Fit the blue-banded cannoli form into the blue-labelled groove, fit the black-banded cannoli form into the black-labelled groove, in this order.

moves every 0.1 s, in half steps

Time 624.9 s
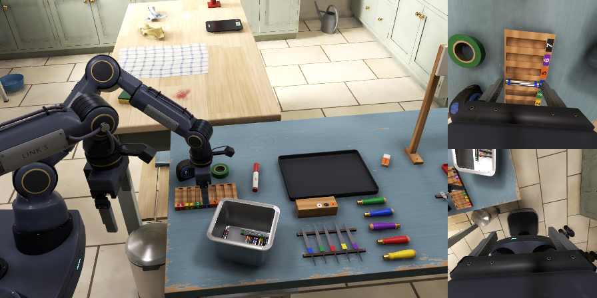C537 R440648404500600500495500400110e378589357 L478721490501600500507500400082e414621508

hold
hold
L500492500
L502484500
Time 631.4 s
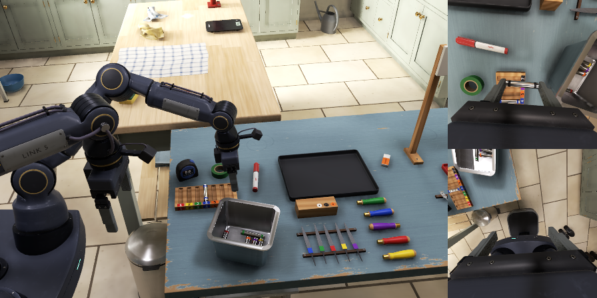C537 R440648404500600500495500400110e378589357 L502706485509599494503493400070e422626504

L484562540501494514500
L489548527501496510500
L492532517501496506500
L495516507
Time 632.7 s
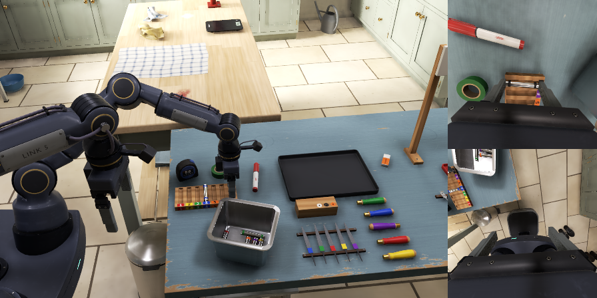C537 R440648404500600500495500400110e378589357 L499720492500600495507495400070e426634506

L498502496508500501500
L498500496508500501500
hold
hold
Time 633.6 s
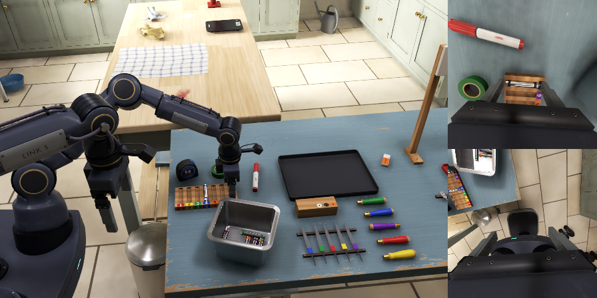C537 R440648404500600500495500400110e378589357 L499721492500600500507500400080e427633504

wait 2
L498494500
L496486498
L494470499e492490505
L489450495e484480504
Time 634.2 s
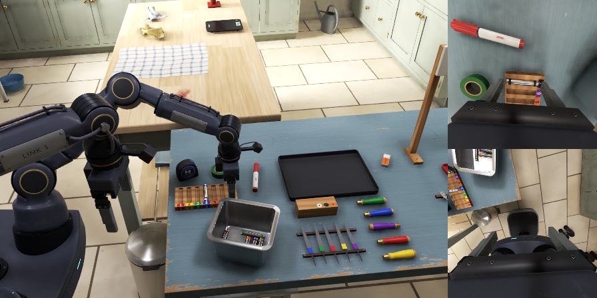C537 R441648404500600500495500400110e378589357 L499718492500600500506500400080e426632504

L483430496
L477414494
L475406493
L475408493
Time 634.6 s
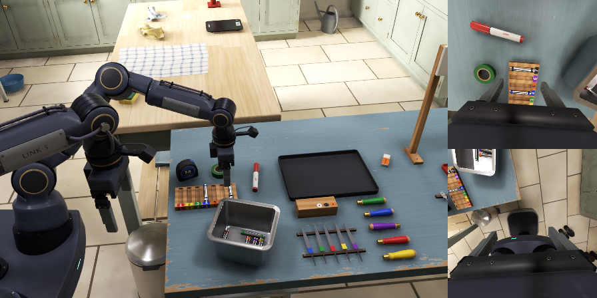C537 R440648404500600500495500400110e378589357 L496704491500600500507500400080e420623504

L479424494
L483442496
L490464497
L494484497
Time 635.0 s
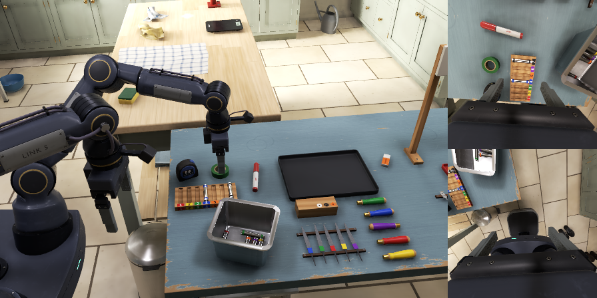C537 R440648404500600500495500400110e378589357 L492690490500600500507500400080e416618503

hold
L498498498
hold
hold
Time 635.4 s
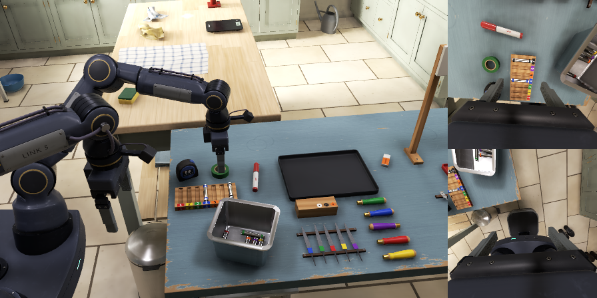C537 R441648404500600500495500400110e378589357 L492689490500600500507500400080e416618503

hold
hold
hold
hold
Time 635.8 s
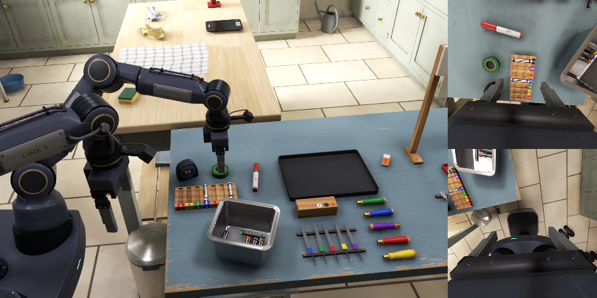C537 R440648404500600500495500400110e378589357 L492689490500600500507500400080e416618503

done
